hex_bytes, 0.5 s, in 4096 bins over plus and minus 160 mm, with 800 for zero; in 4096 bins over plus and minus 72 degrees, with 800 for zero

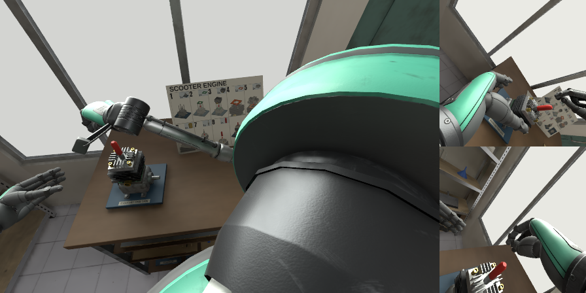R -343 360 385, -40 88 24, -74 -47 48, 0, tips 15 59 119, 25 53 122, 4 45 120, -10 43 55, -22 42 50. L -444 428 267, 75 11 65, 64 -35 -68, 96, tips 15 12 123, 21 -106 124, 4 -106 125, -13 -107 122, -28 -104 102. Base. Head -54 48. Camera 644, 0 74 67, 100 0 0

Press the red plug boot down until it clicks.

8058067FC7E47FA810FFF7F17FD7F981F80E8198008008008017FF8218037F3821800800800800800800000800800800800800800800800800800800800800800800800800800800800
